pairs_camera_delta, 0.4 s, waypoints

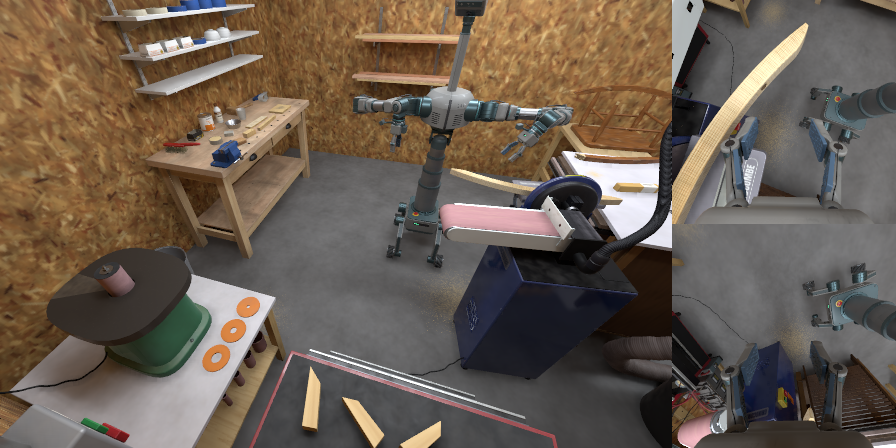R 323 -417 1493, 3 76 65, 54 -56 63, 66. L 859 -341 1372, -56 64 53, -2 -65 76, 66. Base. Camera 1764, -2 -75 -66

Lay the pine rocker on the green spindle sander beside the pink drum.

R: position x=+1 y=+0 z=-1 rotation rx=+0.0 ry=-0.1 rz=+0.1 | L: position x=+1 y=+1 z=+0 rotation rx=+0.0 ry=-0.1 rz=+0.1 | base forward=-29 left=+123 turn_left=-0.3
